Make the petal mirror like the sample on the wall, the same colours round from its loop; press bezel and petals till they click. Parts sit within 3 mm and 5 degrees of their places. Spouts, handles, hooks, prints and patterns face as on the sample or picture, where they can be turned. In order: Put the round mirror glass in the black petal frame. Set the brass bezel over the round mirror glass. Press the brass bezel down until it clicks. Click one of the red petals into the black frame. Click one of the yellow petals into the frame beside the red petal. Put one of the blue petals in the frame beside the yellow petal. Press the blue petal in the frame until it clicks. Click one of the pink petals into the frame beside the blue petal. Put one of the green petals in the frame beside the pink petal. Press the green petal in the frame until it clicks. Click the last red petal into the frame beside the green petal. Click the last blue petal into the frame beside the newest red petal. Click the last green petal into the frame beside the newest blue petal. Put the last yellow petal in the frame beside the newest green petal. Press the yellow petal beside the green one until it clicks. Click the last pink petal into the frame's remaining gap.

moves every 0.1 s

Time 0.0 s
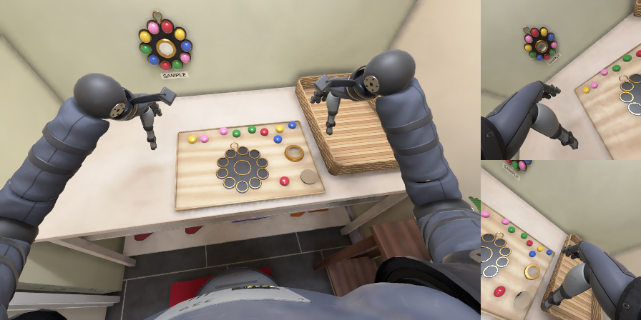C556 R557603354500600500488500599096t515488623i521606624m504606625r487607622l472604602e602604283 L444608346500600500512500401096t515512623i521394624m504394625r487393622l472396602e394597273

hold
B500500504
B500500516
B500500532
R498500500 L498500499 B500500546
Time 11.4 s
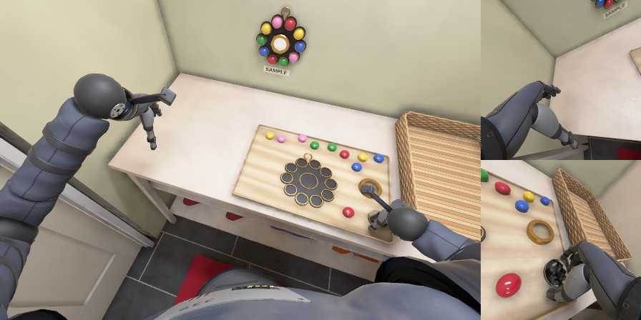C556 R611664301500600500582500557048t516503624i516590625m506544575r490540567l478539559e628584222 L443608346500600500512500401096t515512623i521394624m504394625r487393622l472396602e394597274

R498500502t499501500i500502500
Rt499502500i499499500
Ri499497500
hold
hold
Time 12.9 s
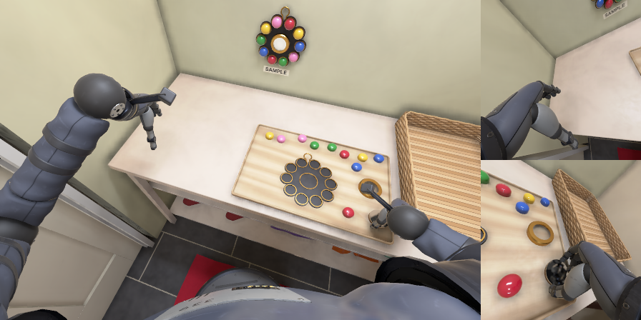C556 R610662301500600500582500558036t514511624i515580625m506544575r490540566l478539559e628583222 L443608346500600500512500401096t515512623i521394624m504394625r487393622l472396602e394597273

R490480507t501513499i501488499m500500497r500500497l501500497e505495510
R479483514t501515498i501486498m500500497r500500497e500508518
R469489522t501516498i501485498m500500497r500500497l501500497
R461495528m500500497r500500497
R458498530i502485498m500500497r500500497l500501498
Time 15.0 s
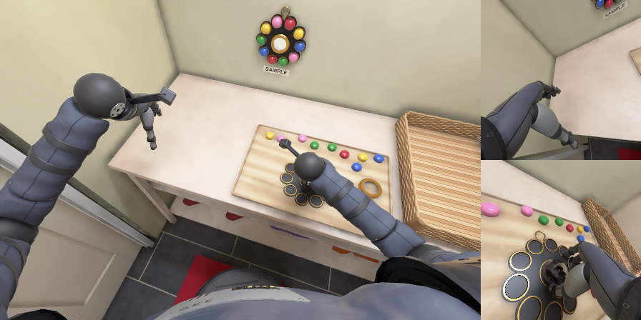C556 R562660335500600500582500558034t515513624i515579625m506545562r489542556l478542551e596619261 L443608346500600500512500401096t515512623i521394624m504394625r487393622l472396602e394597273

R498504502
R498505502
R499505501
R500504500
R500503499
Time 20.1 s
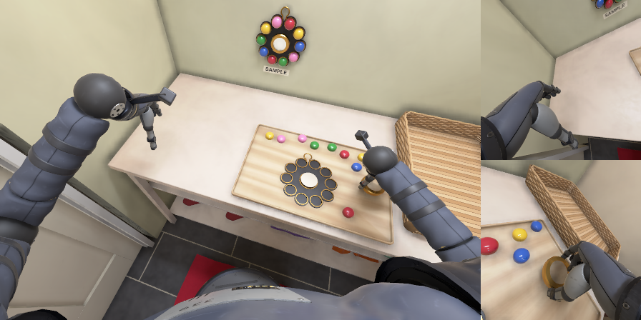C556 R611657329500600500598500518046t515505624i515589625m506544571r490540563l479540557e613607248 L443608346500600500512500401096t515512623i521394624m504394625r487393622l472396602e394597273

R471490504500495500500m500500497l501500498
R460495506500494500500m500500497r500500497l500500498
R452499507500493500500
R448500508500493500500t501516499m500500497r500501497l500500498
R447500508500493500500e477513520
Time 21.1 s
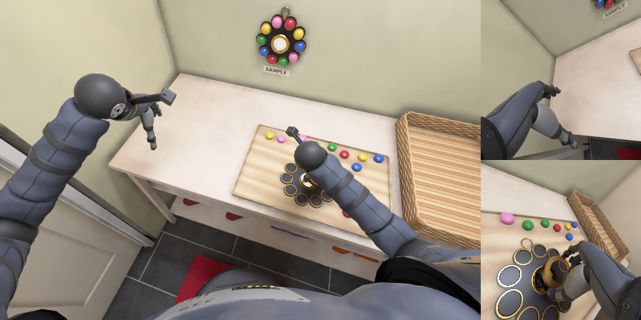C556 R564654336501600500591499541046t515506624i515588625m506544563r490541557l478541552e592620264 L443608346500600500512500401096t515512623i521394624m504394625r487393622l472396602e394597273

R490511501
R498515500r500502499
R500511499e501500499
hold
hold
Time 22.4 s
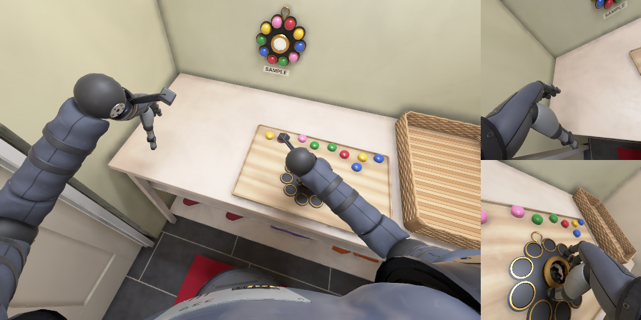C556 R561661336500600500591500543046t515506624i515588625m506545562r490543555l478542550e590621264 L443608346500600500512500401096t515512623i521394624m504394625r487393622l472396602e394597273

R500506500
R500504500
hold
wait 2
R500499500t500508500i500492500
R500498500t500499500i500499500
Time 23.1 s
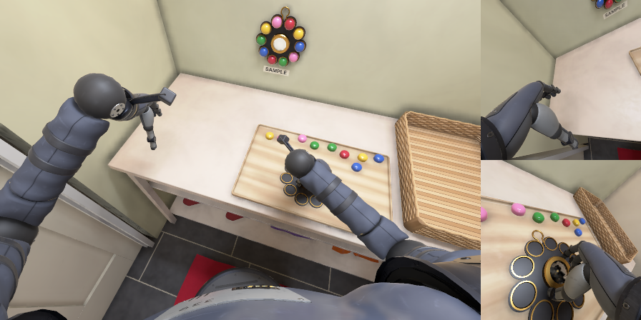C556 R561663336500600500590500543047t515505624i515589625m506545562r490543555l478542550e590621264 L443608346500600500512500401096t515512623i521394624m504394625r487393622l472396602e394597273

R500498500t500498500i500501500
R500496500t500497500i500503500
R500486500i500503500
R500477500t500498500
R500483500m500499504r500499502l500499501
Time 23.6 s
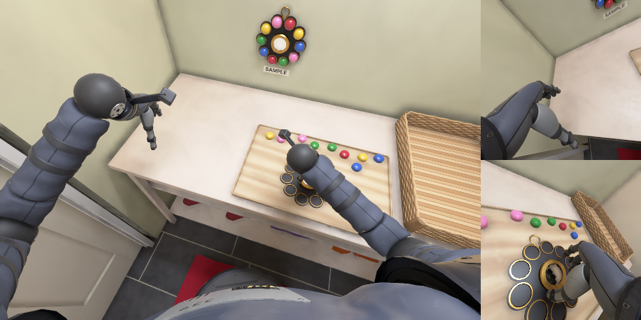C556 R561656337500600501591500543052t515502624i515593625m506545562r490543556l478542550e590620265 L443608346500600500512500401096t515512623i521394624m504394625r487393622l472396602e394597273

Rm500498507r500498506l501498505
Rm500499509r500498504l501499504
Rr500497504l501499506
Rt500504500i500496500m500501505r500499506l500499505
R500501499t500512500i500488500
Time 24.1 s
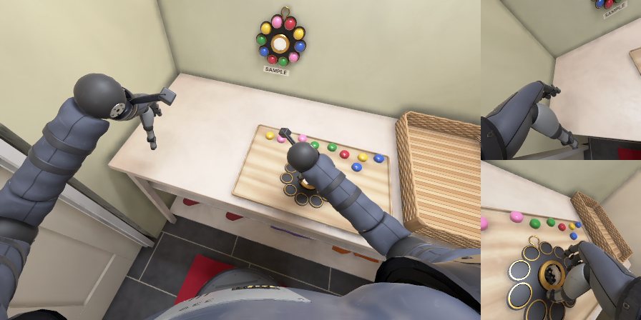C556 R561656336500600500590500543049t515504624i515590625m506544573r490540564l478539558e590620265 L443608346500600500512500401096t515512623i521394624m504394625r487393622l472396602e394597273

R500502499t500512500i500488500m500500502
R500502500t500511500i500488500
R500502500t500504500i500495500l501500500
R500502500t501517498i502483498m500500498r500500498l501500499
R500503500t500502500i500498500m499500500r499500500l501500500
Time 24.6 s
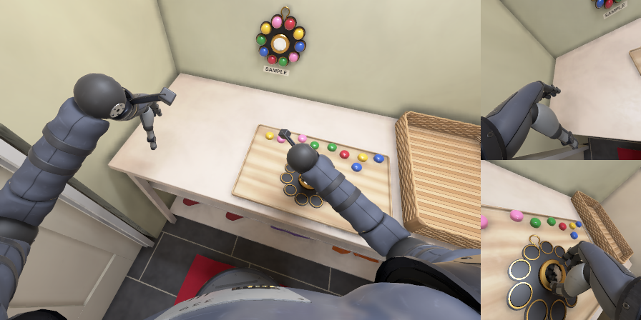C556 R561657336500600500590500543020t515522624i516570625m506544573r490540565l479539559e590620265 L443608346500600500512500401096t515512623i521394624m504394625r487393622l472396602e394597273

Rt500505499i500494499m499500500
R500502499t500495501i499506501m500500501r500500501l500500501
R500502499
R500502500
R500502500
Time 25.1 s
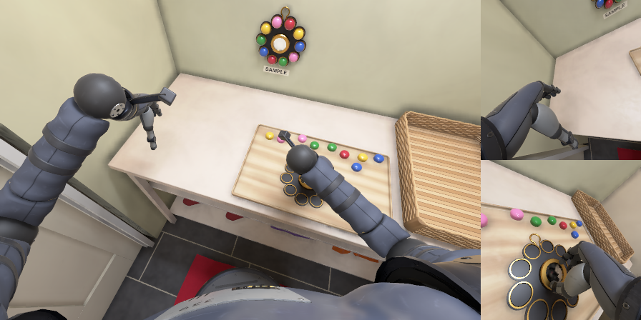C556 R561658336500600500590500543026t515519625i515575626m506544574r490540566l479539560e590621264 L443608346500600500512500401096t515512623i521394624m504394625r487393622l472396602e394597273

R500504500t500499500
R500514500
R501522500e500501497
R500522498
hold
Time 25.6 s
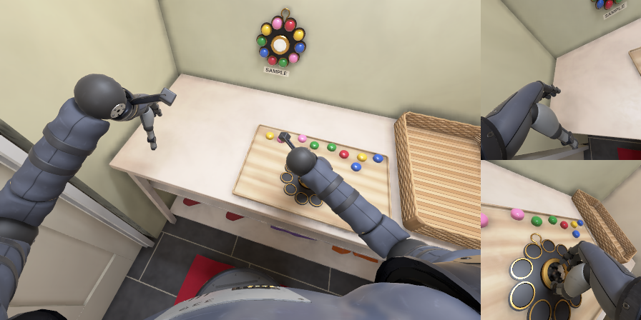C556 R561660338500600503591499542026t514518624i515575625m506544574r490540566l479539560e591621266 L444608347500600500512500401096t515512623i521394624m504394625r487393622l472396602e395598275

Ri500501500
Ri501501500
R501519498t502497501i501504501
R501506498
R503492500t502496501i501505501
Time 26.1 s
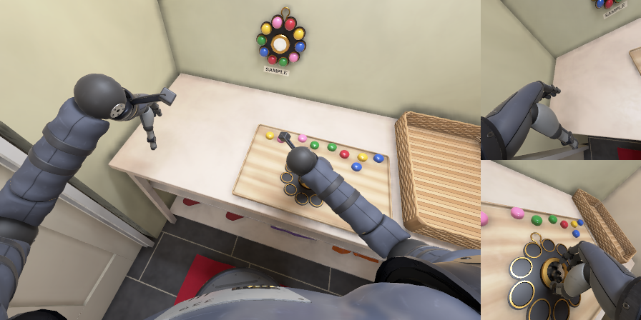C556 R561659336500600501590500543029t516516625i516577626m506544574r490540566l479539560e591621264 L443608346500600500512500401096t515512623i521394624m504394625r487393622l472396602e394597274

R512485508
R522483515t500499500i500501500
R531489521t499500500i499499500
R539496527e518486510
R544500532t499501500i500499500e518485511
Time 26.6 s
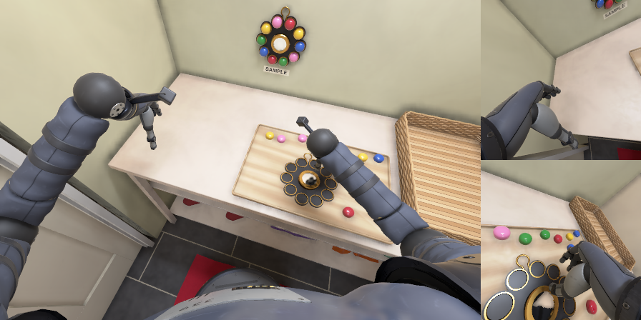C556 R577654347500600500591500543032t515515625i515579626m506544574r490540566l479539560e597616268 L444607346500600500512500401096t515512623i521394624m504394625r487393622l472396602e394597274

R544501532e514486511
R543501531500500500500e511487511
R541503529e508488512
R535507524
R526510518
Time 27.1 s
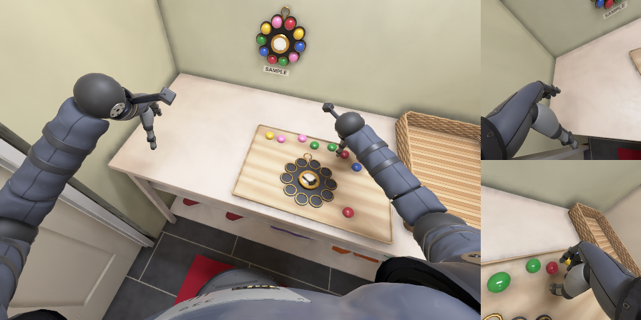C556 R598657362500600499591500542031t515515625i515579626m506544574r490540566l479539560e602609275 L443607346500600500512500401096t515512623i521394624m504394625r487393622l472396602e394597274

R514507510
hold
hold
R499500499
hold
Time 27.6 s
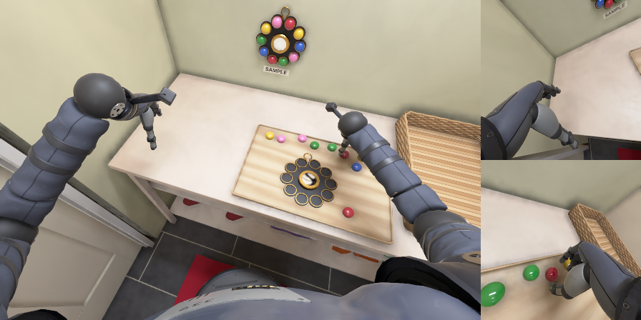C556 R601658364500600500591500542031t515515625i515579626m506544574r490540566l479539560e602609276 L443608346500600500512500401096t515512623i521394624m504394625r487393622l472396602e394597274

hold
R500510499t500504499i500496499
R499518498t501512498i501488498m500500498r500500498l500500498
R499516499t500505499i500495499m501500500r499500500l500500499
R499509500t500498501i500502501m500500501r500500501l500500501
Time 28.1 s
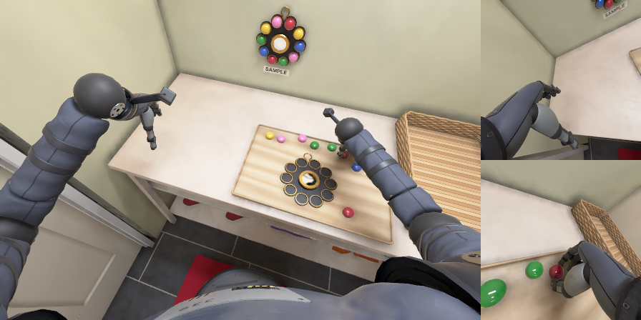C556 R600664364500600500591500542019t515523623i516571624m507543573r490540565l478539559e600610275 L443608346500600500512500401096t515512623i521394624m504394625r487393622l472396602e394597273

R500505500r500500501l500500501
hold
Rt500497500i499502500
Rt500497500i499502500
Rt500505500i499496500
R500501499t500505500i500495500
hold
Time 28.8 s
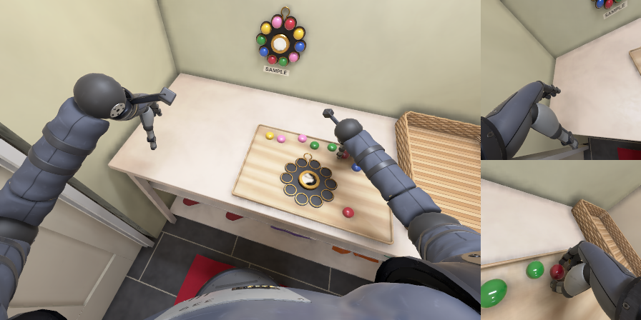C556 R600664364500600500591500543023t515521625i515574626m506543574r490540566l478539559e600610275 L443608346500600500512500401096t515512623i521394624m504394625r487393622l472396602e394597274

Rt500505500i500494500
Rt500505500i500494500
Rt500505500i500494500
Rt500503499i501495499
R500500500t500507498i501491498m500500498r500500498l501500499
R500497500t501511497i502487496m500500497r500500497l501500497
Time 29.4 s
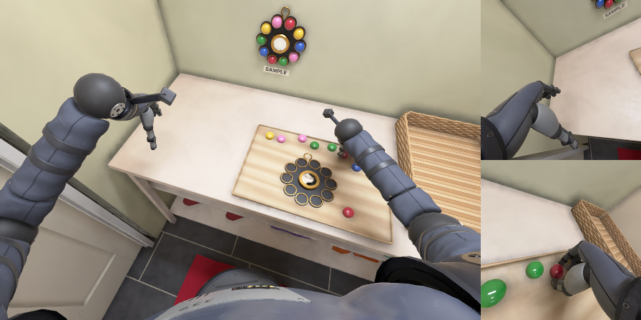C556 R600664364500600500591500542017t515525625i515569626m506544574r490540566l478539559e600610275 L443608346500600500512500401096t515512623i521394624m504394625r487393622l472396602e394597273

R500488500t501512497m500500497r500500497
R499479499t501513497i501488497m500500497r500500497l501500497
R491478497m500500497r500500497
R481483493m500500497r500500497l501501498
R468490488m500500497r500500497l500500498e494505500
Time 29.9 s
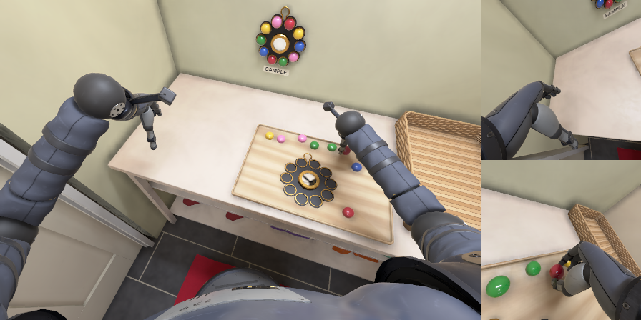C556 R596655362500600500591500542016t515525624i515568625m506544569r490540561l479539555e601610275 L443607346500600500512500401096t515512623i521394624m504394625r487393622l472396602e394597273

R457497485e488509499
R452499483m500500497r500501497l500500498e482511500
R454500483e481512500
R464503487m500500497l500501498e484510500
R476507491
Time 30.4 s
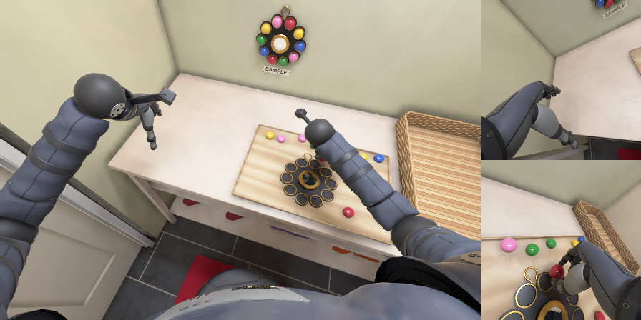C556 R573655354500600500591500542016t515525624i515568625m506544565r490541557l479540552e593615275 L443608346500600500512500401096t515512623i521394624m504394625r487393622l472396602e394597274

R488513496m500501498r499501499l500501499
R497517499
R500511500
R500504500r500502499l500501500
hold
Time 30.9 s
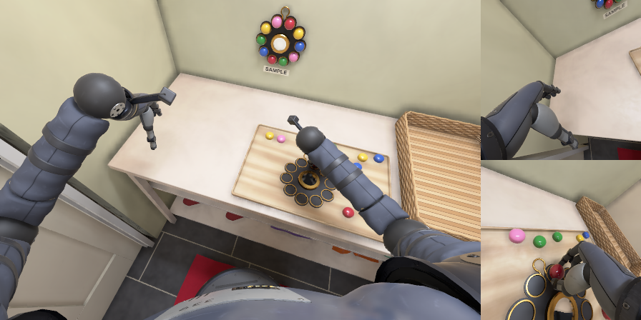C556 R570660353500600500591500542016t515525624i515568625m506545563r490543556l478541551e590617274 L443607346500600500512500401096t515512623i521394624m504394625r487393622l472396602e394597273

hold
hold
R500502499
R500504499
R500505499
R500505500
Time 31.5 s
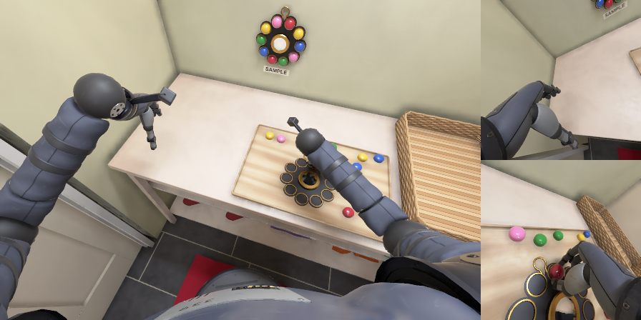C556 R570662353500600500591500542016t515525624i515568625m506545563r490543556l478542551e590617273 L443608346500600500512500401096t515512623i521394624m504394625r487393622l472396602e394597273

R500504500
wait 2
R500500500t500506499i501494499
R500499500t500499500i500499500
Rt500498500i500501500
R500497500t500497500i500503500
R500488500t500497500i500504500
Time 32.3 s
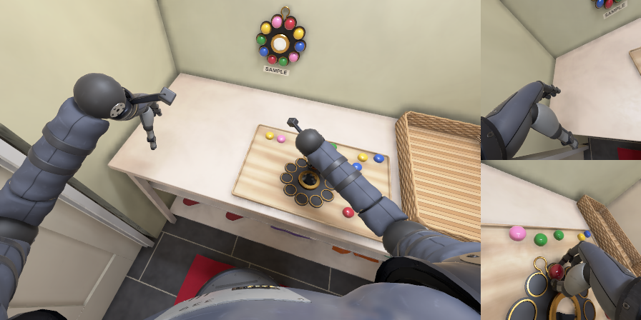C556 R570662353500600500591500542020t515523624i514570626m506545563r490543556l478542551e590618273 L443608346500600500512500401096t515512623i521394624m504394625r487393622l472396602e394597273

R502480501t500495500i500505500m500499503r500499502l500499501
R512485506502500496500m500500506r500500504l500500503
R521497511504500492500m500500506r500499504l500499504
R516509508503500494500m500500506r500497504
R506516503m500499505r500497504l501498505
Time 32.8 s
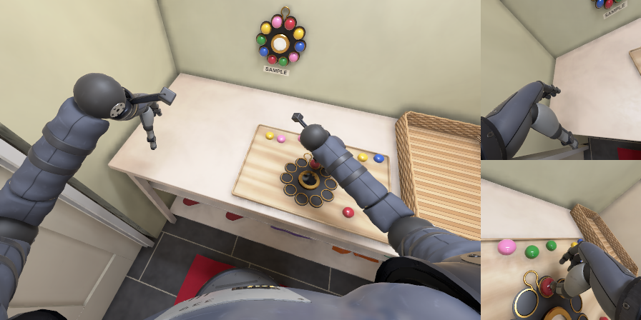C556 R576657356507600503590492542027t515518624i514575626m506544569r490542560l478541555e592616274 L443608346500600500512500401096t515512623i521394624m504394625r487393622l472396602e394597273

R501515499m500499504r500499504l501498503
Rm500500502r500501503l501499503
Rt502501501m500500501r500500502
Rt502500501r500500502
R502512499499500499500m500500501l500500501e501500500
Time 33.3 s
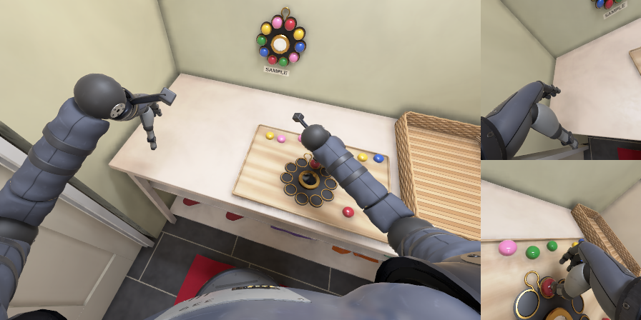C556 R577658357506600504590493542027t513518624i514576626m506543574r490540565l479539559e592616275 L444608346500600500512500401096t515512623i521394624m504394625r487393622l472396602e394598274

R502503499497500502500e504497501
R504494500496500505500t503500501
R510489502497501504500
R518488501499503501500t499500500
R528493502500504500500
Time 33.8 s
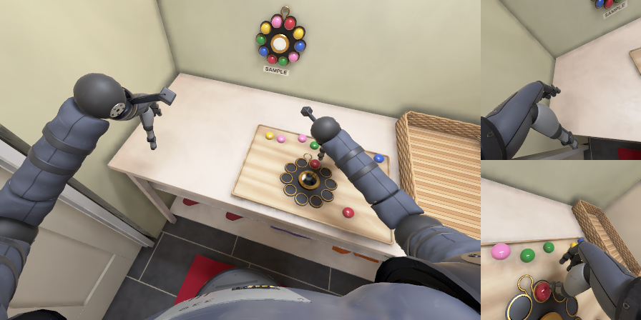C556 R580655356500600500591500541026t516518625i514576626m506543574r490540566l478539560e595614275 L443608346500600500512500401096t515512623i521394624m504394625r487393622l472396602e394597273

R539498504500505500500
R548500505500506500500
R553501505501506500500e519488496
R550502505501506500500e517488498
R544503504500506499500e512491500
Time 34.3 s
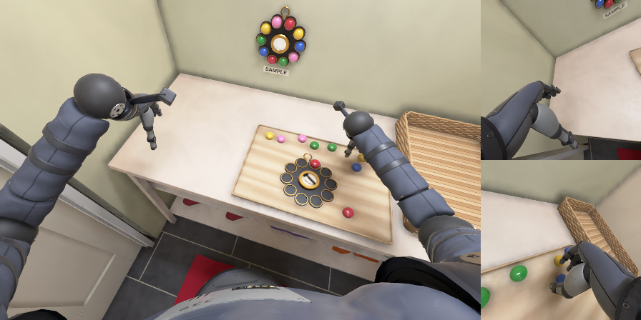C556 R603655359500600500595500532026t515518625i514576626m506543574r490540566l478539560e604608273 L443608346500600500512500401096t515512623i521394624m504394625r487393622l472396602e394597273

R532507503500504499500
R522510503500503500500
R511507501
R503502500
hold
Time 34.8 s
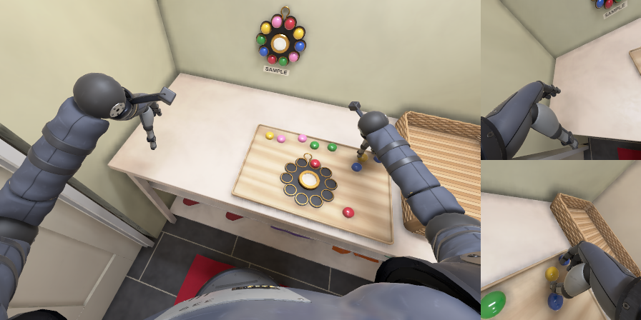C556 R617658360499600500597501526026t515518625i514576626m506543574r490540566l478539560e606607273 L443607346500600500512500401096t515512623i521394624m504394625r487393622l472396602e394597273

hold
hold
hold
R499509500
R499517500
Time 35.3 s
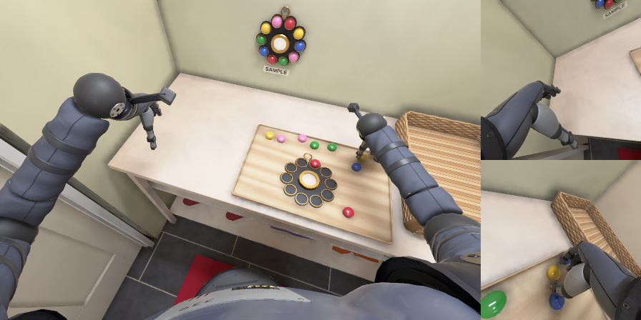C556 R616661360500600500597501526026t515518625i514576626m506543574r490540566l478539560e605607273 L443607346500600500512500401096t515512623i521394624m504394625r487393622l472396602e394597273

R499516500
R500509500
R500504500
Ri501500500
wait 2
Rt500505500i500495500
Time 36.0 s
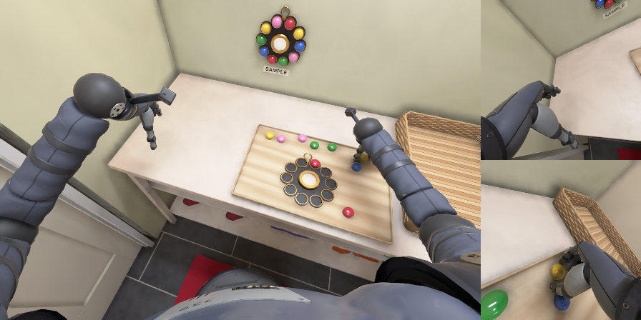C556 R616664360500600500597500526026t515518625i515576625m506543574r490540566l478539560e604608273 L443607346500600500512500401096t515512623i521394624m504394625r487393622l472396602e394597274

hold
R500501500500500500500t500506500i500495500
Rt500505500i500494500
Rt500505500i500494500
R500501500t500505500i500494500
R500500500t500503499i500495499
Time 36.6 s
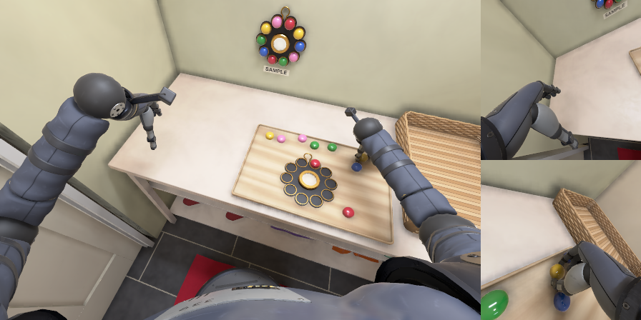C556 R616664360500600500597500526017t515525625i515570626m507543574r490540566l478539560e604608273 L443607346500600500512500401096t515512623i521394624m504394625r487393622l472396602e394597274

R500496500t500507498i501491498m500500498r500500498l501500498
R500488500t501512497i502488497m500500497r500500497
R499479499t501513497m500500497l501500497
R491478496t501514497i502487497m500500497r500500497
R482483492t501513497m500500497r500500497l501500497
